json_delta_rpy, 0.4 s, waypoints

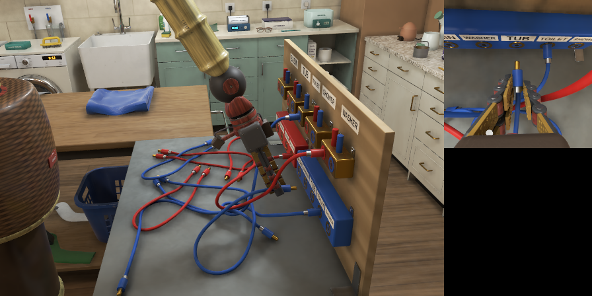R 773 -149 140, 39 -11 -91, 0 -99 12, 16. Base. Camera 593 -995 664, 5 90 -44, 100 -8 -4

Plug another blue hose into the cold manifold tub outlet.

{"arm": {"position": {"x": 0.5, "y": -2.9, "z": -21.2}, "rotation": {"roll": 0.0, "pitch": -0.1, "yaw": 0.0}, "grip": 0.00}}
